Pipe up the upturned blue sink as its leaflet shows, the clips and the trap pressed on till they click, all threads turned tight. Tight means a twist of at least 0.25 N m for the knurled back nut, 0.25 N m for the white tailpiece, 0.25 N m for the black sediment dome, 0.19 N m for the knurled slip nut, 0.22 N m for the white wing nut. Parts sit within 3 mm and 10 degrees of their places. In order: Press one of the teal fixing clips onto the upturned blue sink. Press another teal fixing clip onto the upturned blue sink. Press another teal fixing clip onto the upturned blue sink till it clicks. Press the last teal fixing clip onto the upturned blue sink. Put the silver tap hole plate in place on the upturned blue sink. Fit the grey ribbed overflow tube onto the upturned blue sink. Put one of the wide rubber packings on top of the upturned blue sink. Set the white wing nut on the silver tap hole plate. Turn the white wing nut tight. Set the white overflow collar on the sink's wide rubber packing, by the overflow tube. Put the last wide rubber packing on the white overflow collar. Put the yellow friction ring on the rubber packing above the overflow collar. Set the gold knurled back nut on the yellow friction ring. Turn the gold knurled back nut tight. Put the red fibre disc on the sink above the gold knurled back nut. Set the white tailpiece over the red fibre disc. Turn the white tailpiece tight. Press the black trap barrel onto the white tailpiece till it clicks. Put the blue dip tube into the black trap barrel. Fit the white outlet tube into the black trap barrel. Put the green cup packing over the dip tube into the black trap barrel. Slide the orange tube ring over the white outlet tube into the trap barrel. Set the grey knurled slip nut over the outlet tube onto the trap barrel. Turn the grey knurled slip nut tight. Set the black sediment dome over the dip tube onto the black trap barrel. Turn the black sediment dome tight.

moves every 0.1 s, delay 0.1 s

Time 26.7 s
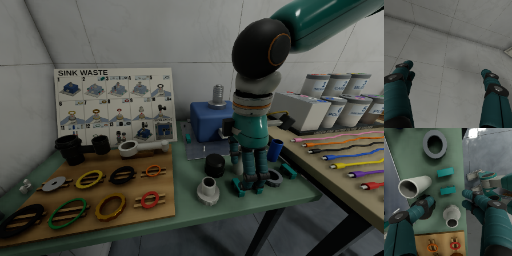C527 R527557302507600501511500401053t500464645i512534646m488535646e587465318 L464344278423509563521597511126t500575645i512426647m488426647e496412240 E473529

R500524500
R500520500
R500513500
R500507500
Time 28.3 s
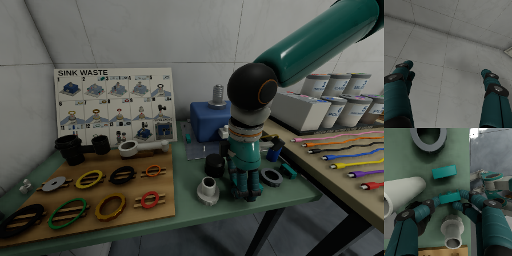C527 R527567302507600501511500401022t500480643i512529647m488509641e585471319 L464344278423509563521597511126t500575645i512426647m488426647e496412240 E473529

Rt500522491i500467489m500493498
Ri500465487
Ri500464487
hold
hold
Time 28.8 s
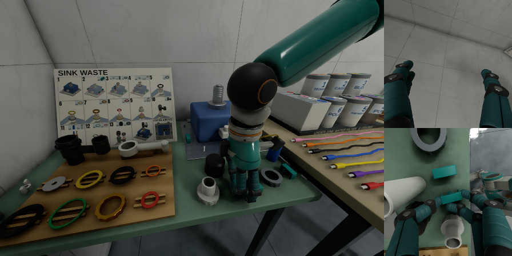C527 R527567302507600501511500401018t500481643i512531647m488503639e585471319 L464344278423509563521597511126t500575645i512426647m488426647e496412240 E473529

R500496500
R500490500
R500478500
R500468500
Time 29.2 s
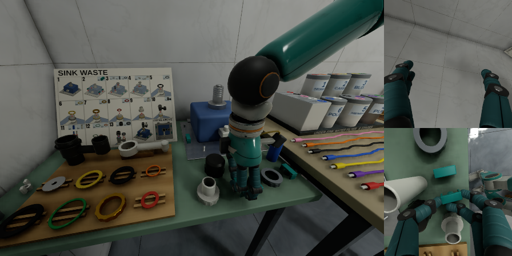C527 R527562302507600501511500401018t500481643i512531648m488503639e587468319 L464344278423509563521597511126t500575645i512426647m488426647e496412240 E473529

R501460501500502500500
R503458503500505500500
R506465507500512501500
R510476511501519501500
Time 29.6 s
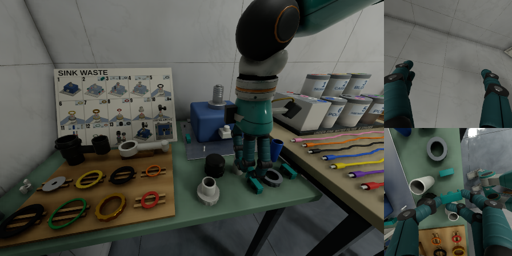C527 R528545304506600501502501400018t500481643i512531648m488502639e593458316 L464344278423509563521597511126t500575645i512426647m488426647e496412240 E473529

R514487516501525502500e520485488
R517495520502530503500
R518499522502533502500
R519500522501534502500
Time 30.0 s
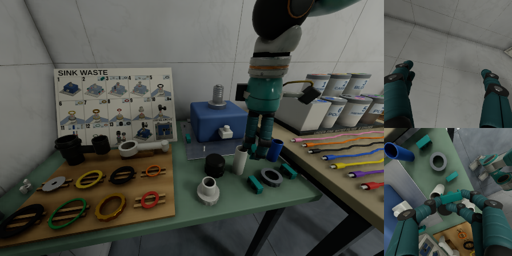C527 R535542312503600501460502409018t500481643i512531648m488502639e602453310 L464344278423509563521597511126t500575645i512426647m488426647e496412240 E473529

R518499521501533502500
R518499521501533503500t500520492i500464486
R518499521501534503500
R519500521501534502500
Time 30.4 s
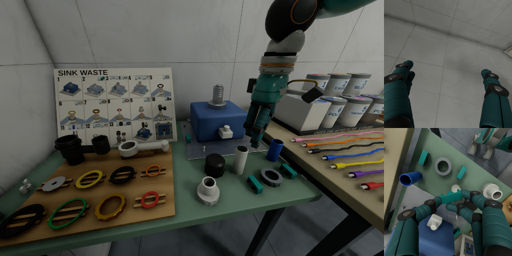C527 R543541321500600501420501440018t500481644i512530647m488502639e609451305 L464344278423509563521597511126t500575645i512426647m488426647e496412240 E473529

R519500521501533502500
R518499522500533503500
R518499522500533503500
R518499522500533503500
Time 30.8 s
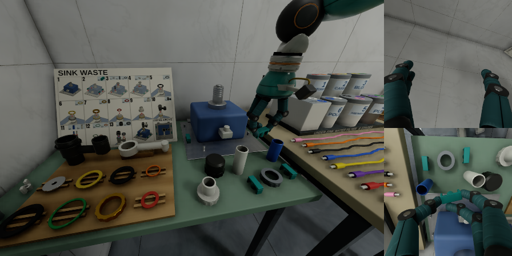C527 R551541331497600502401497486018t500481644i512530647m488502639e613450301 L464344278423509563521597511126t500575645i512426647m488426647e496412240 E473529

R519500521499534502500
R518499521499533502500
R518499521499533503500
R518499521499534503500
